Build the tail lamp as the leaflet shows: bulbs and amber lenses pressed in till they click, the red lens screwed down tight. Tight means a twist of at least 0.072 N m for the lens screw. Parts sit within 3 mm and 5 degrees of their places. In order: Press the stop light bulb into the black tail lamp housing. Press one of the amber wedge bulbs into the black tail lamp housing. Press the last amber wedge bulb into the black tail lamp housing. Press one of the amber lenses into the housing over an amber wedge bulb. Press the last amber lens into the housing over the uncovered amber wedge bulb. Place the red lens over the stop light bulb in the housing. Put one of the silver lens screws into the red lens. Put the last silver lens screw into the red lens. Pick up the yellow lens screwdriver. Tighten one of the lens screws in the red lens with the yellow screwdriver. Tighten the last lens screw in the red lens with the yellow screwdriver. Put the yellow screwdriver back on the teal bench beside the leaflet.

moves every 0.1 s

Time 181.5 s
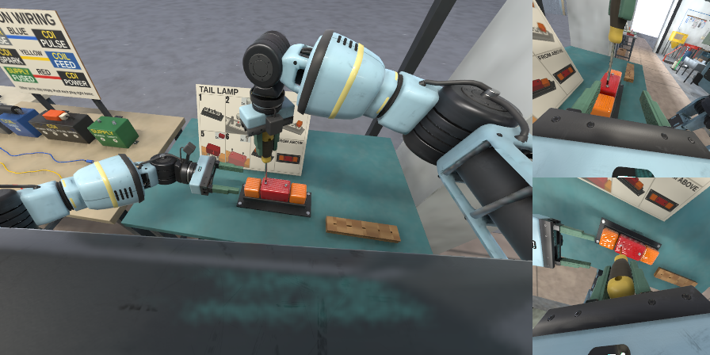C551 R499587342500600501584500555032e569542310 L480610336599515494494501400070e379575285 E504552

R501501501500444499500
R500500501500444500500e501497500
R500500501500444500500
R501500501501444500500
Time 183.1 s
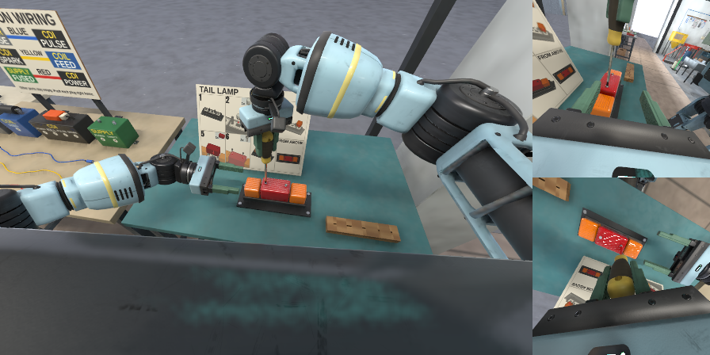C551 R499588343500600499411499454032e569542310 L480610336599515494494501400070e379575285 E504552

R501502501500549500500
R501502501499556500500e502500500
R501502501500557500500
R501502500500557500500
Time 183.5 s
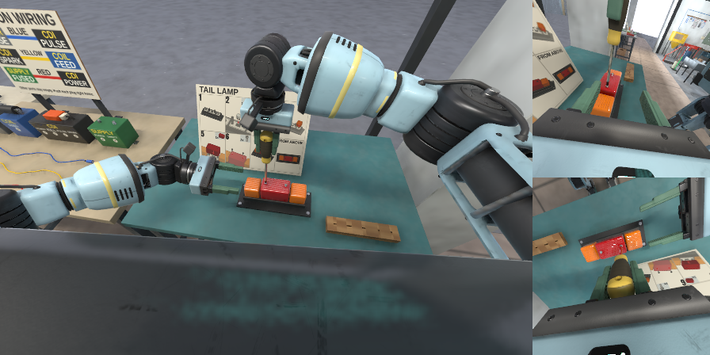C551 R499588343499600499405499530032e569542310 L480610336599515494494501400070e379575285 E504552

R501502500500557500500
R501502500500557500500e502500500
R501502500500557500500
R501502500500557500500
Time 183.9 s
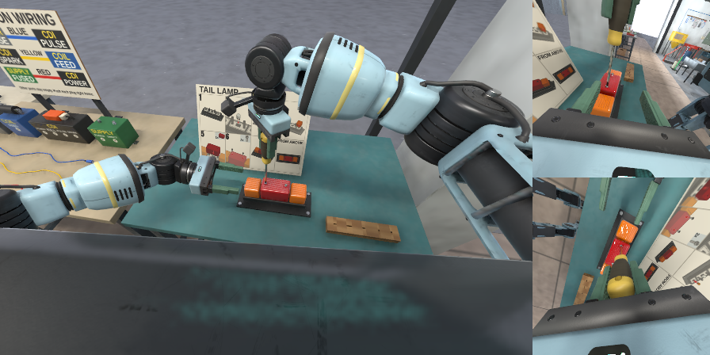C551 R500588342499600500450499587032e570543310 L480610336599515494494501400070e379575285 E504552

R500502500500558500500
R500502500500558500500e499500500
R500502500500557499500
R500502500500557499500
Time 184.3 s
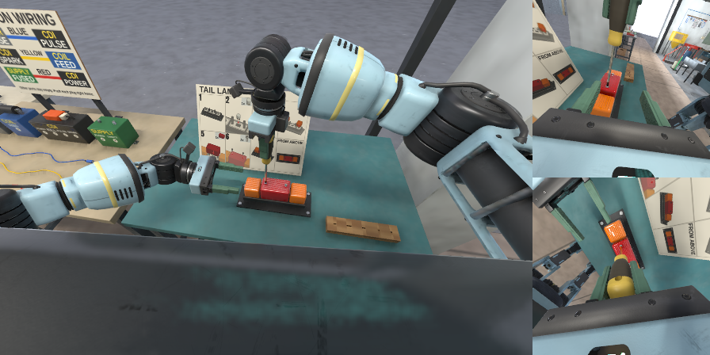C551 R499589342499600501543500590032e570543310 L480610336599515494494501400070e379575285 E504552

R500502500500557500500e499501500
R500502500500557500500
R500502500499557500500
R500502500499556500500
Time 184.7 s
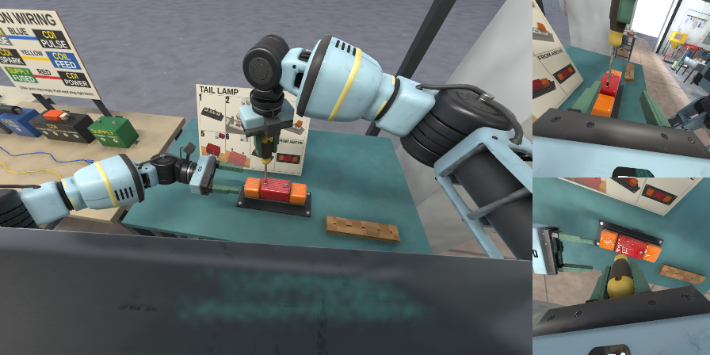C551 R499589342500600501593500536032e569544310 L480610337599515494494501400070e379575285 E504552

R500502500499556500500e498500501
R499502500499557499500
R499502500499546499500
R500502500500524500500
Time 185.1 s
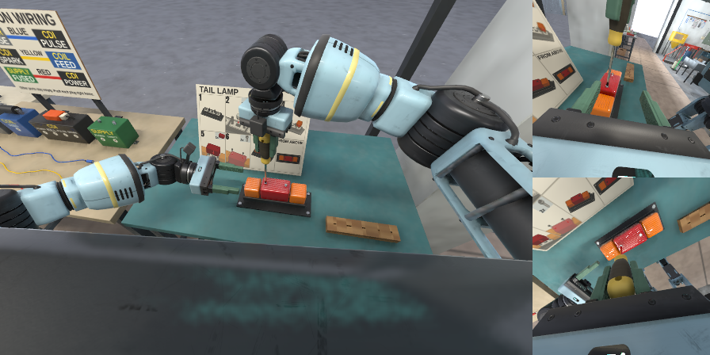C551 R499589342501600500590499456032e568544310 L480610336599515494494501400070e379575285 E504552

hold
hold
hold
hold
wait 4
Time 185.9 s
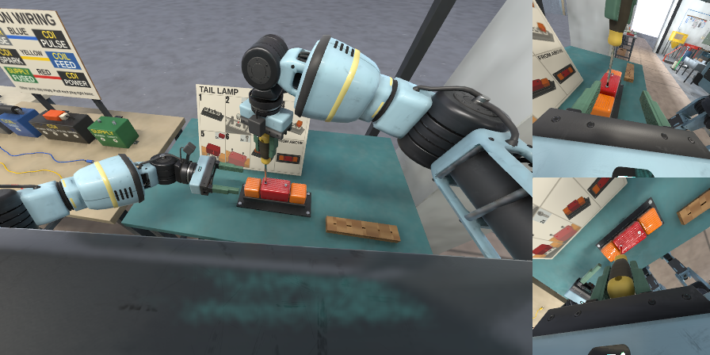C551 R499589342500600500584500445032e568545310 L480610336599515494494501400070e379575285 E504552

R500502500499522500500
R500502501499540500500
R500502500499530500500
R500502500e500498500
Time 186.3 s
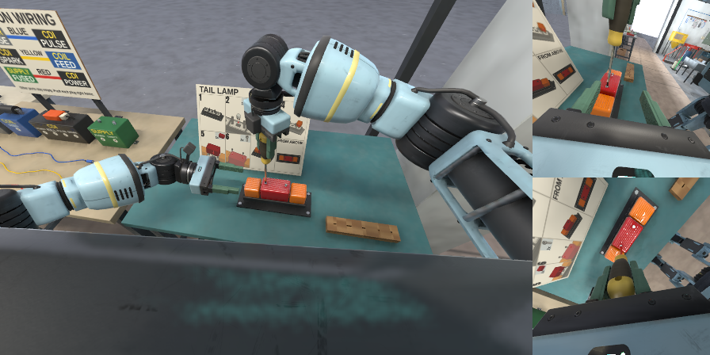C551 R499589342500600500561500421032e568545310 L480610336599515494494501400070e379575285 E504552

R500502500500503500500
hold
R500501500500499500500
R500497500500486500500
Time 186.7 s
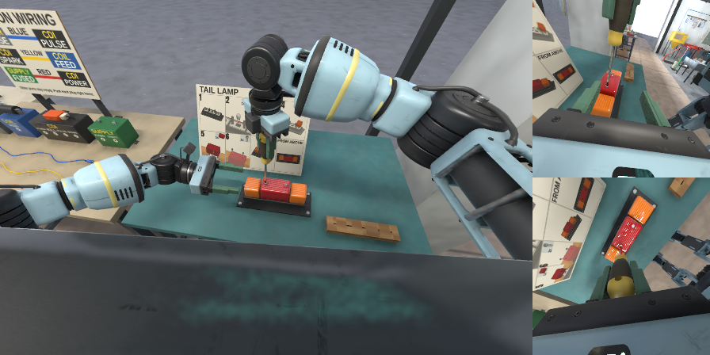C551 R499589342500600500558500418032e568545310 L480610337599515494494501400070e379575285 E504552

R501492499500472500500
R502491499500467500500
R504494499500467500500
R506496500500461500500
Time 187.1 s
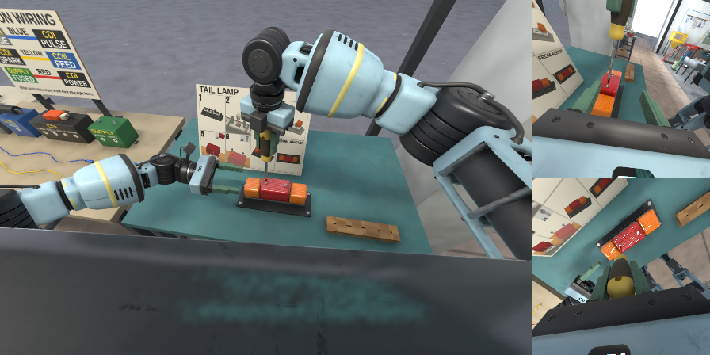C551 R500586342500600500588500453032e569543310 L480610336599515494494501400070e379575285 E504552

R508496500500452500500e508495499
R509496499500448500500e509494499
R508496499500447500500e508496499
R508497499500447500500
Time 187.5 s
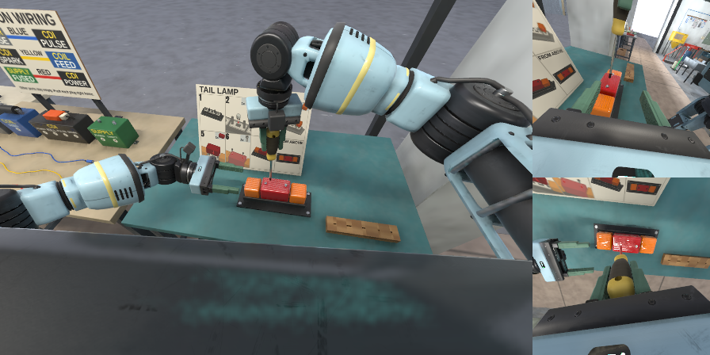C551 R503584342500600499596500527032e572541310 L480610336599515494494501400070e379575285 E504552

R508497500500447500500
R508497500501447500500
R508498500501447500500
R508499500500446500500e508497499
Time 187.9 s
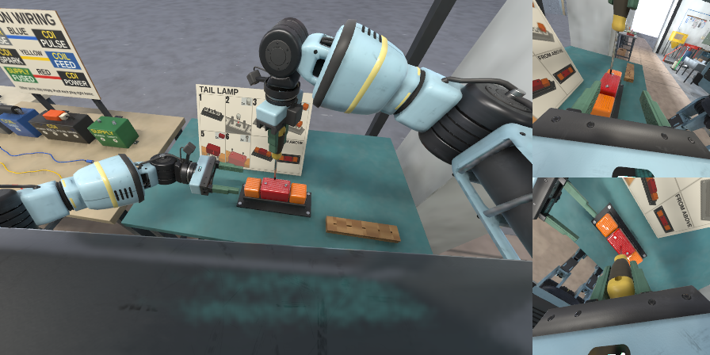C551 R507583342500600500547500588032e576542309 L480610336599515494494501400070e379575285 E504552

R507499499500446500500e507497499
R507499500500447500500e507499498
R507500500500447500500e507500498
R507502499501447500500e507501498
